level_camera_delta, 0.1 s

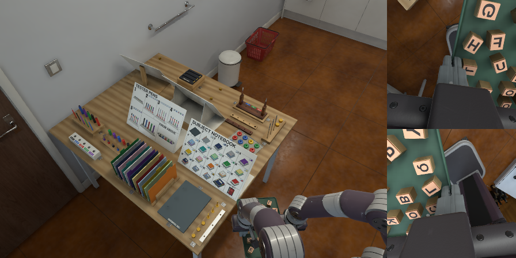R 326 1105 381, -1 100 -1, 100 1 4, 3. L 158 1103 382, 0 100 0, 100 0 5, 3. Base. Camera 1420, -2 77 64, 100 3 0

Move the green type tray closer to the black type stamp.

R500499499500500500497 L499499499501500500497 B499486512
